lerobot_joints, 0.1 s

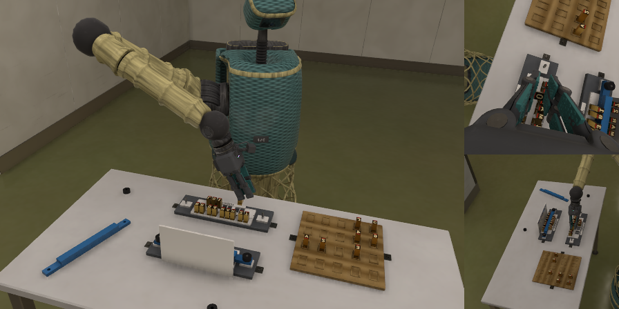R joints 144 43 41 130 122 39 -12, 580 -87 990, 14 41 -90, 95 -30 1, 18. Torso joints 543. Base. Camera 1622 -180 1703, -87 4 -49, 3 100 2
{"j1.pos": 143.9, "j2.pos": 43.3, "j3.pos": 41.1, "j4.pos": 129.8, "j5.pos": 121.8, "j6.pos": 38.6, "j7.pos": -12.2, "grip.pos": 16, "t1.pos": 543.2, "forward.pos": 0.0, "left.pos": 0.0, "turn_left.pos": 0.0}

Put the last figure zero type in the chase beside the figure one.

{"j1.pos": 146.6, "j2.pos": 47.5, "j3.pos": 38.9, "j4.pos": 132.8, "j5.pos": 120.8, "j6.pos": 40.8, "j7.pos": -13.1, "grip.pos": 0, "t1.pos": 544.1, "forward.pos": 0.0, "left.pos": 0.0, "turn_left.pos": 0.0}
